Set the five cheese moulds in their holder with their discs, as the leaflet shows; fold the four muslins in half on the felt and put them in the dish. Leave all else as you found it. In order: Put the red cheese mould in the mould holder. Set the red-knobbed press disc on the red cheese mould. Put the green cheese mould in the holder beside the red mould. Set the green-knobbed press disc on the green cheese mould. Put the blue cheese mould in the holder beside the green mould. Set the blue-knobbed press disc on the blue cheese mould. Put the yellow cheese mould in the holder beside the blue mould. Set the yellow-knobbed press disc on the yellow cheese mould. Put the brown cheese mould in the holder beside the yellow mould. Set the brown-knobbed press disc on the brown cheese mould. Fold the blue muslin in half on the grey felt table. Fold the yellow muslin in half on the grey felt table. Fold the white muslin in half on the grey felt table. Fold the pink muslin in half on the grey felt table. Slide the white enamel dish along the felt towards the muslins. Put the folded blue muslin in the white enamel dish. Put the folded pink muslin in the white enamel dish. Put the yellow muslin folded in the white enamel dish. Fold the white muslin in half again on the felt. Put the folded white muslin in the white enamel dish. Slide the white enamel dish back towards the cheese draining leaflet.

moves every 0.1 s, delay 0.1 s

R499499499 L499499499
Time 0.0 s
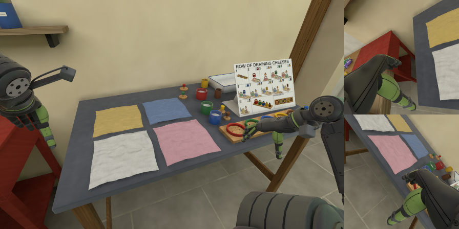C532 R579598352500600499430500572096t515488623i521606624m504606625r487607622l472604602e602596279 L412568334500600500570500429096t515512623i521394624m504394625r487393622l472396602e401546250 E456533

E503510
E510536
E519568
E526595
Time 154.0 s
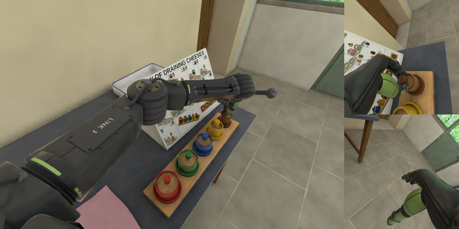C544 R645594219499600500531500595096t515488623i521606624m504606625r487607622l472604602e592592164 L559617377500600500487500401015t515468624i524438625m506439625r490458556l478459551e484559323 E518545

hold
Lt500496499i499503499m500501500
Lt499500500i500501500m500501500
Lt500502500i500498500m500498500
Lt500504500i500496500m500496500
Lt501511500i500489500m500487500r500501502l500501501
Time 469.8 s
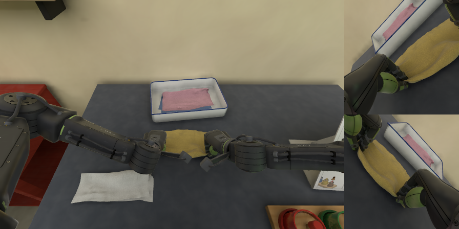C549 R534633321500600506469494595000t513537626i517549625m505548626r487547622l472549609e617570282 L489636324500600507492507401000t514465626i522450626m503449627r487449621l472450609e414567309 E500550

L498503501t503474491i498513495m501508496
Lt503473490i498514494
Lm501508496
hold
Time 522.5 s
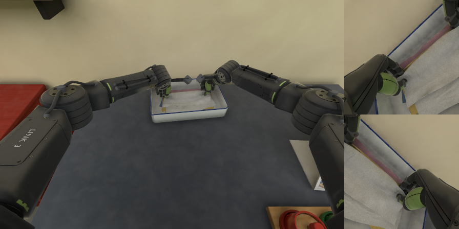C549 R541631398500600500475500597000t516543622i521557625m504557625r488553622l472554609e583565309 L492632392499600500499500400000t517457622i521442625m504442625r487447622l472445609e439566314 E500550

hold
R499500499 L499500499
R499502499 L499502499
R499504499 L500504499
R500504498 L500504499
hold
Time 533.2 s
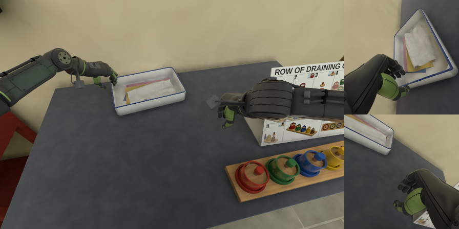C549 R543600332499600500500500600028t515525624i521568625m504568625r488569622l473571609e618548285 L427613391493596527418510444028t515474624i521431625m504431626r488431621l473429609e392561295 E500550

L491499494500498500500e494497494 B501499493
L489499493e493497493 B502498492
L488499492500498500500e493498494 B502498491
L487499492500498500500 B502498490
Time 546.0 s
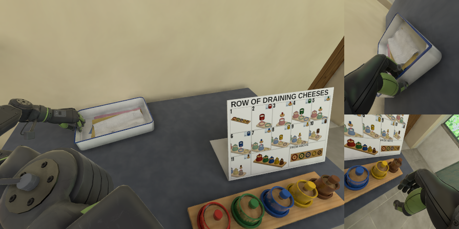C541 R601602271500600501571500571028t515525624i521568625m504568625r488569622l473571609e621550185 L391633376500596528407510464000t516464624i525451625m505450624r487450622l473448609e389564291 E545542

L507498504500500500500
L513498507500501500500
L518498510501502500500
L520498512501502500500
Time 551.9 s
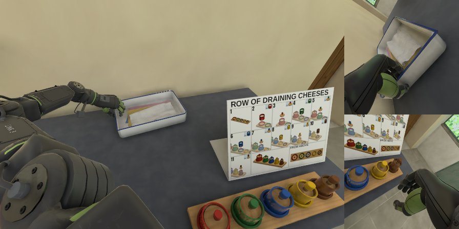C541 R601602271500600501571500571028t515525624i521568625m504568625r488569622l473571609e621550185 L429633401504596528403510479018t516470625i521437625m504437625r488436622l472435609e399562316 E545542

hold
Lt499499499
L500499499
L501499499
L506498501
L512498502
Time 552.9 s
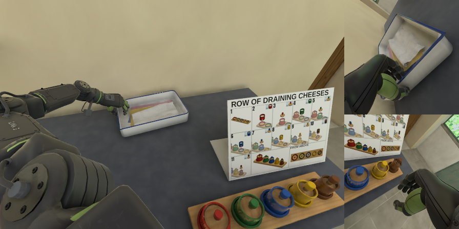C541 R601602271500600501571500571028t515525624i521568625m504568625r488569622l473571609e622550185 L435632403503596528403510477025t514477625i521437625m504437625r488436622l472435609e401561319 E545542

L527498506t501488498
L526498506t502488498
L526497506t502489498
L526498505t502490498e511490514
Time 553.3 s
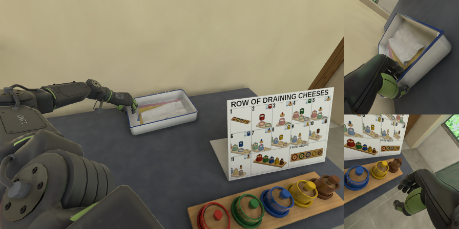C541 R601602271500600501571500571028t515525624i521568625m504568625r488569622l473571609e621550185 L445633406503596527403510477020t514472625i521437625m504437625r488436622l472435609e405558324 E545542

L521498504e510491512
L516498502e507494508
hold
Lt501494498
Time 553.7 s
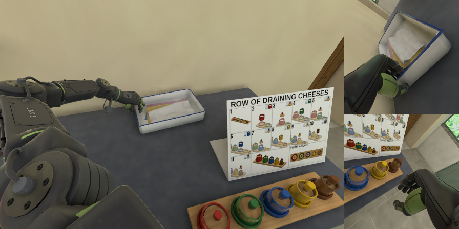C541 R601602271500600501571500571028t515525624i521568625m504568625r488569622l473571609e621550185 L453633408503596528403510476016t515468624i521437625m504437625r488436622l472435609e408555328 E545542

L502498499
Lt500496499
Lt500498499
Lt500499500
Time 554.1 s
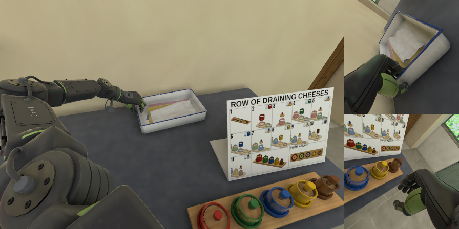C541 R601602271500600500571500571028t515525624i521568625m504568625r488569622l473571609e621550185 L454633408504596528403510477014t516466623i521437625m504437625r488436622l472435609e409555329 E545542

hold
Lt500500501
L501498499t500501500
L505498500
L511499501t500502500
L518499502
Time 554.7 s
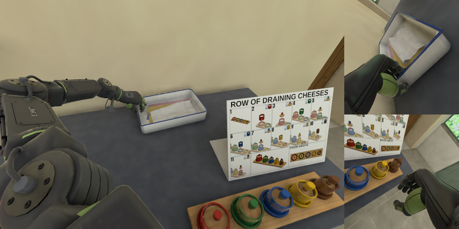C541 R601602271500600501571500571028t515525624i521568625m504568625r488569622l473571609e621550185 L455633409504596528403510477016t515468624i521437625m504437625r488436622l472435609e409555329 E545542

L525498503t500498500
L529498504
L531499504t501491498e515498512
Re501501501 L530499504t501491498e514501511
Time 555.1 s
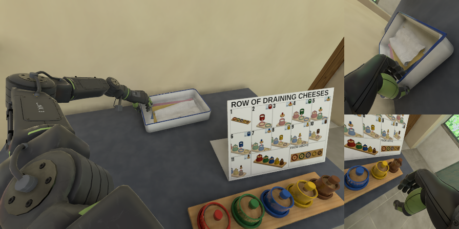C541 R601602271500600501571500571028t515525624i521568625m504568625r488569622l473571609e621550185 L463633411503596528403510477023t514475625i521437625m504437625r488436622l472435609e414554333 E545542

L529498504t502490498
L529498504t502490498
L530497504t502490498
L530497504t502490498
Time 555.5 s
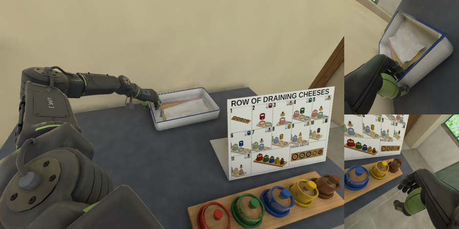C541 R601601271500600501571500571028t515525624i521568625m504568625r488569622l473571609e621549185 L475632413503596528403510477021t514473625i521437625m504437625r488436622l472435609e420552338 E545542

L529498504t501491498
L524498503
L517497501
L510497500
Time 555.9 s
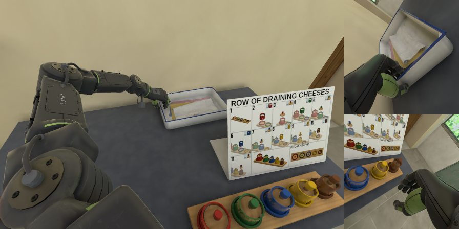C541 R601601271500600500571500571028t515525624i521568625m504568625r488569622l473571609e621549185 L486632415503596527403510477017t515469624i521437625m504437625r488436622l472435609e427552342 E545542

hold
Lt501495499
hold
Lt501497499
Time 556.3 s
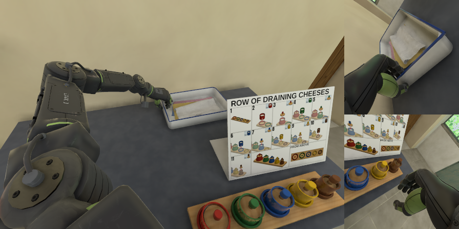C541 R601601271500600500571500571028t515525624i521568625m504568625r488569622l473571609e621549185 L488632415504596528403510477015t515467624i521437625m504437625r488436622l472435609e428551343 E545542

Lt500498500
hold
Lt500499500
Lt500500499
Lt500501500
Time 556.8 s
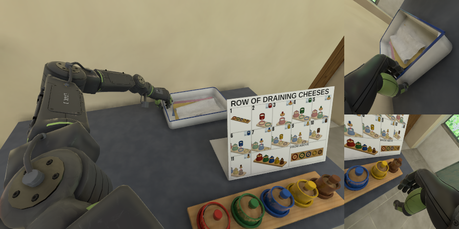C541 R601601271500600501571500571028t515525624i521568625m504568625r488569622l473571609e621549185 L488632415504596528403510477014t516466624i521437625m504437625r488436622l472435609e428551343 E545542

hold
L499499497t500502501
L497499493t500502500
L498498489t500502500
L500498488
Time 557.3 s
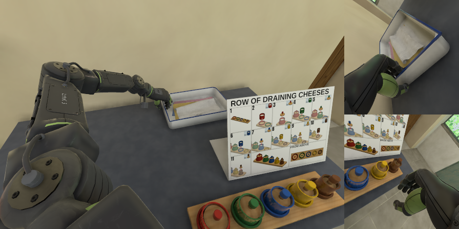C541 R601601271500600500571500571028t515525624i521568625m504568625r488569622l473571609e621549185 L487632414504596528403510477017t515468624i521437625m504437625r488436622l472435609e427551342 E545542

L503498489e493501497
L506498491e496502499
L506499493e498501500
hold
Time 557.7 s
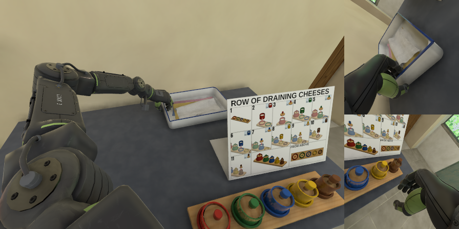C541 R601601271500600501571500571028t515525624i521568625m504568625r488569622l473571609e621549185 L489632410504596528403510477017t515469624i521437625m504437625r488436622l472435609e424551341 E545542

hold
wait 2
L501498499
L505498500
L511498501
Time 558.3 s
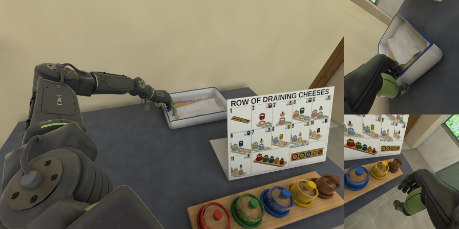C541 R601601271500600500571500571028t515525624i521568625m504568625r488569622l473571609e621549185 L490632410504596528403510477017t515469624i521437625m504437625r488436622l472435609e424552341 E545542

L519498502
Re501500500 L526498504e517504509
L530499504t500493499e519506509
L530500504t501490499e521505509
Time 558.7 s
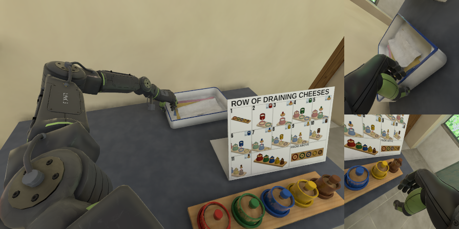C541 R601601271500600501571500571028t515525624i521568625m504568625r488569622l473571609e621549185 L497632412503596528403510477025t514477625i521437625m504437625r488436622l472435609e430552344 E545542

L530498504t501488498e521504508
L529497504t502487498
L529498504t502487498
L529498504t502490498
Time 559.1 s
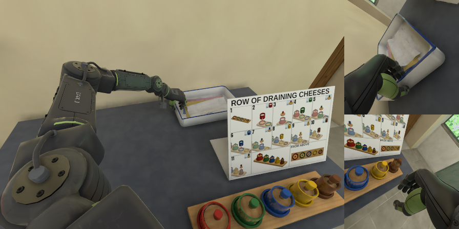C541 R601600271500600501571500571028t515525624i521568625m504568625r488569622l473571609e621549185 L508632414503596527403510477021t514473625i521437625m504437625r488436622l472435609e438553347 E545542

L529497504t501491498
L528497504
L523497503
L517497501
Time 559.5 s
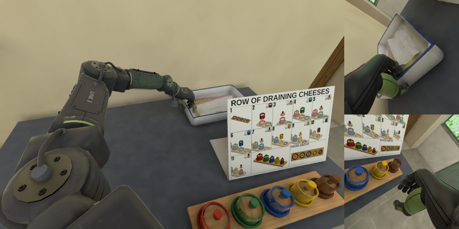C541 R601600271500600501571500571028t515525624i521568625m504568625r488569622l473571609e621549185 L519632416503596527403510477016t515468624i521437625m504437625r488436622l472435609e448554350 E545542

L510497500t500494498
hold
Lt500495498
Lt500496499
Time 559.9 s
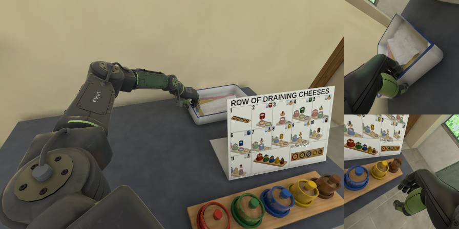C541 R601600271500600500571500571028t515525624i521568625m504568625r488569622l473571609e621549185 L523632417503596528403510477015t515467624i521437625m504437625r488436622l472435609e452555350 E545542

Lt500498499
Lt500499500
hold
Lt500499500
Lt499500500
Lt500501500
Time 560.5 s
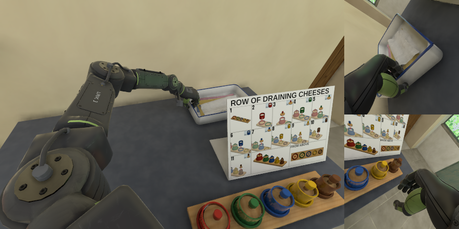C541 R601600271500600501571500571028t515525624i521568625m504568625r488569622l473571609e621549185 L524631417504596528403510477015t515467624i521437625m504437625r488436622l472435609e452555350 E545542

L503499499
L507499500t500502500
L513498502t500502500
L520498503
L524499503t500497500e525504501
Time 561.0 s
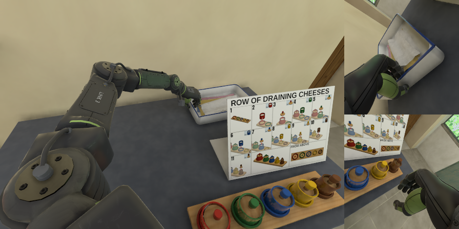C541 R601600271500600501571500571028t515525624i521568625m504568625r488569622l473571609e621549185 L526631418503596528403510477021t515473624i521437625m504437625r488436622l472435609e455555351 E545542

L526500503t500493499e529503501
L526499504t501491499e529504500
L525500503t501489499e527509499
L524498503t502488498
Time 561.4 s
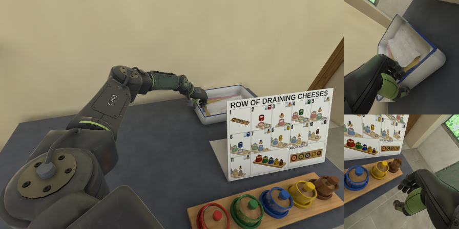C541 R601603271500600500571500571028t515525624i521568625m504568625r488569622l473571609e621550185 L536634420503596527403510477025t514477625i521437625m504437625r488436622l472435609e465559351 E545542

L524498503t502488498
L522497503t502489498
L518498501t502489498
L511498500
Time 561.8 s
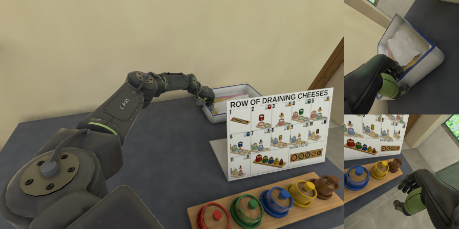C541 R601602271500600500571500571028t515525624i521568625m504568625r488569622l473571609e621550185 L545633422503596528403510477019t515471625i521437625m504437625r488436622l472435609e476563350 E545542

L505498499t501492498
Lt500494498
hold
Lt500497499
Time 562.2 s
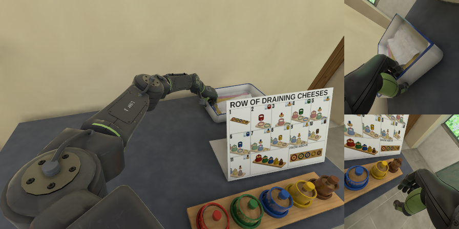C541 R601602271500600501571500571028t515525624i521568625m504568625r488569622l473571609e620550185 L548633422503596528403510477014t516466624i521437625m504437625r488436622l472435609e480564349 E545542

hold
Lt499499499
Lt499500499
Lt499501500
Lt500501500
L498496498t500511501i500491500m500491500r500491500l500491500
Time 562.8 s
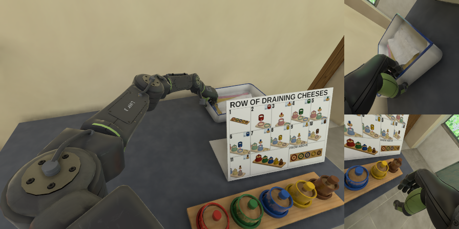C541 R601602271500600501571500571028t515525624i521568625m504568625r488569622l473571609e620550185 L548633422504596528403510477014t515466623i521437625m504437625r488436622l472435609e480564349 E545542

L496491498t500523501i500480500m500479500r500479500l500480501
L495483498t500534501i500471501m500473501r500471500l499473499
L495474498t500536499i499470500m500469501r500472501l498472494
L496468498m500476500r500479500l501484494
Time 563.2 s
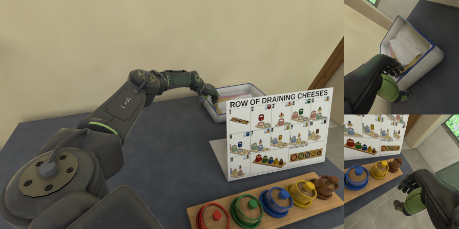C541 R600602271500600501571500571028t515525624i521568625m504568625r488569622l473571609e620550185 L547629422504596528403510477065t515493625i521412627m504414626r488412622l471410609e477561350 E545542

L494466497t500513498i500489498m500485499r500489499l501491495
L490467495i500495498r500493499l501495497
L485470493e481473501
L481473491r500497500l500499500e478476501
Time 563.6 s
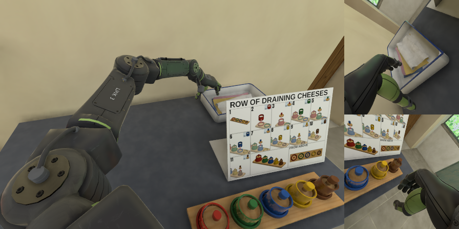C541 R601602271500600501571500571028t515525624i521568625m504568625r488569622l473571609e620550185 L544615421504596528403510477096t515512623i521398625m504394626r488395622l472396603e469551351 E545542

L479478489l500499500e472484499
L478484487e471489498
L477488485e469492496
L474489483e465498495
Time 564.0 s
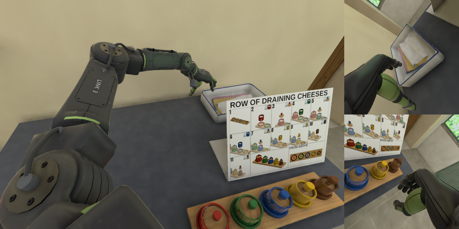C541 R601602271500600501571500571028t515525624i521568625m504568625r488569622l473571609e621550185 L535607416504596528403511477096t515512623i521399626m504394626r488393622l472395602e457542351 E545542

L472490481e461501492
L471490480e462503491
L471492479
L472493479
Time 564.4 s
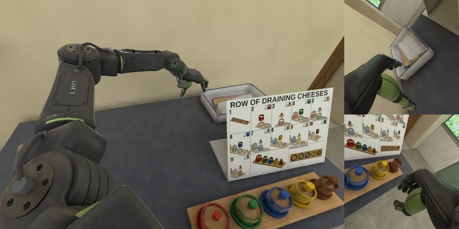C541 R601602271500600501571500571028t515525624i521568625m504568625r488569622l473571609e621550185 L523603408504596528403511477096t515512623i521399626m504394626r488393622l472395602e441542347 E545542

L473494479
L474494479
L474495479
L474495479
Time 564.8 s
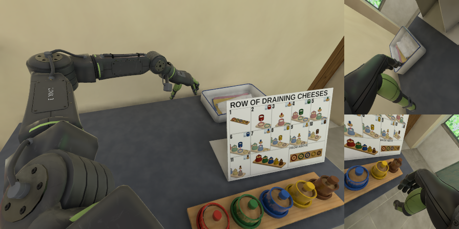C541 R601603271500600500571500571028t515525624i521568625m504568625r488569622l473571609e621550185 L511601400504596528403511477096t515512623i521399626m504394626r488393622l472395602e426545341 E545542

L475495479
L475496479
L475496478
L475497478
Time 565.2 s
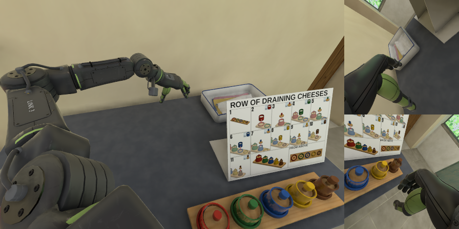C541 R601603271500600500571500571028t515525624i521568625m504568625r488569622l473571609e621550185 L500600391504596528403511477096t515512623i521399626m504394626r488393622l472395602e414551333 E545542

L476497477
L477497478
L482498482
L488499488
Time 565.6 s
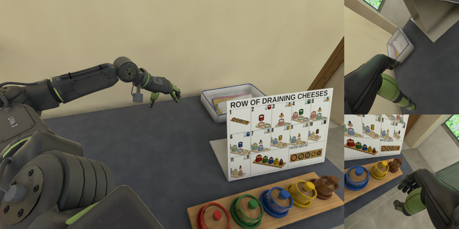C541 R601603271500600500571500571028t515525624i521568625m504568625r488569622l473571609e621550185 L490599382504596528403511477096t515512623i521399626m504394626r488393622l472395602e404558324 E545542

L495499494
hold
hold
hold
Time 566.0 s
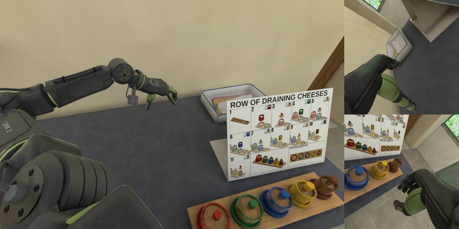C541 R601603271500600500571500571028t515525624i521568625m504568625r488569622l473571609e621550185 L488599380504596528403511477096t515512623i521399626m504394626r488393622l472395602e401560320 E545542

hold
hold
L500499498
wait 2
R501498496t500497500i500503500m500504500r500503500l500504500 L500499499
R501497494t500485500i500515500m500516500r500512500l500516500
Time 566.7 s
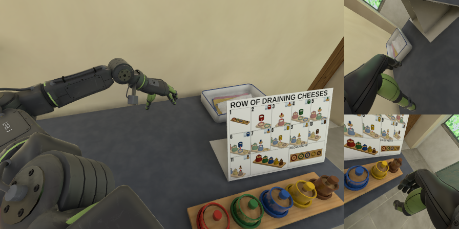C541 R601603271500600500571500571028t515525624i521568625m504568625r488569622l473571609e621550185 L488599380504596528403510477096t515512623i521399626m504394626r488393622l472395602e401560320 E545542

R502495491t500473500i500527500m500525500r500522501l499522498
R503494489t500467499i500529500m500530500r500527501l499525494
R503494488m500523500r500521500l500517494
R503494487i500508499r500514499
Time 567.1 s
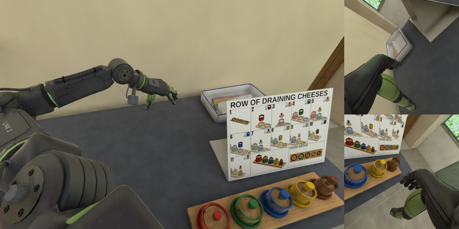C541 R602601268500600501571500571078t515500625i521594626m504593625r488590623l472593607e620550181 L488599380504596527403510477096t515512623i521399626m504394626r488393622l472395602e401560320 E545542

R503494487i500505499m500505500r500509499l501504498
R503494488l500503499
R503494488
R503494488
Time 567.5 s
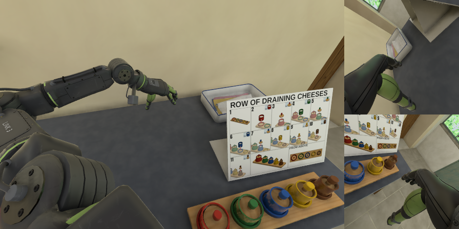C541 R603599263500600501571500571096t515488623i521605624m504606625r488606622l472604603e619549175 L488599380504596528403510477096t515512623i521399626m504394626r488393622l472395602e401560320 E545542

R503494488
R503494488
R503495488
R502495489
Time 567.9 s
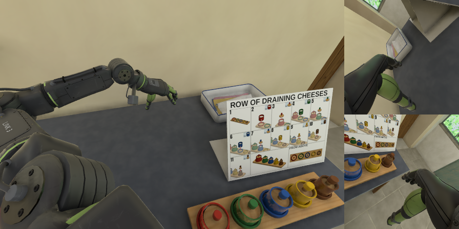C541 R604596258500600501571500571096t515488623i521605624m504606625r488607622l472603603e617549169 L488599380504596528403510477096t515512623i521399626m504394626r488393622l472395602e401560320 E545542

R502495491
R502496493
hold
hold
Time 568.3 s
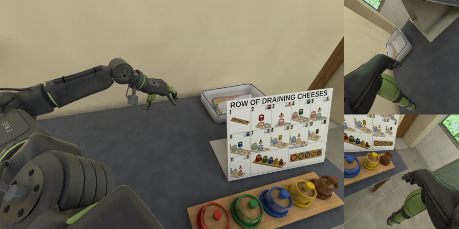C541 R605595255500600501571500571096t515488623i521605624m504606625r488607622l472603603e615549164 L488599380504596528403510477096t515512623i521399626m504394626r488393622l472395602e402560320 E545542

hold
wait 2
R502500499
hold
hold
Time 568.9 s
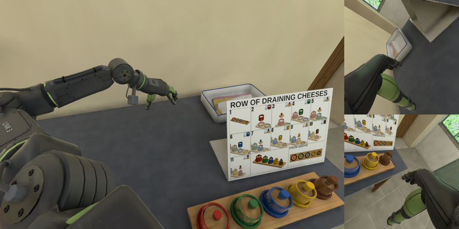C541 R605595254500600501571500571096t515488623i521605624m504606625r488607622l472603603e615549164 L488599380504596528403510477096t515512623i521399626m504394626r488393622l472395602e402560320 E545542

hold
hold
hold
hold
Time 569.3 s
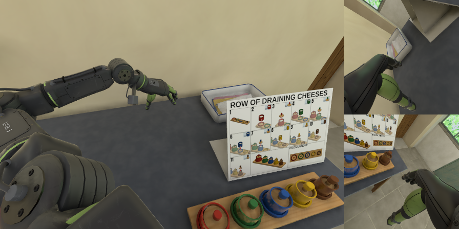C541 R606595254500600501571500571096t515488623i521605624m504606625r488607622l472603603e615549164 L488599380504596528403510477096t515512623i521399626m504394626r488393622l472395602e402560320 E545542

hold
hold
hold
hold
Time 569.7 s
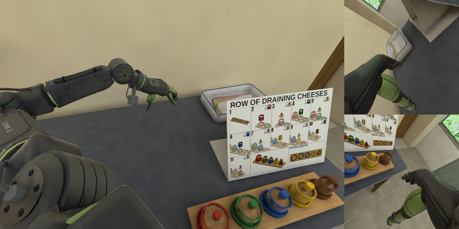C541 R606595254500600501571500571096t515488623i521605624m504606625r488607622l472603603e615549164 L488599380504596528403510477096t515512623i521399626m504394626r488393622l472395602e401560320 E545542

hold
hold
hold
hold
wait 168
done
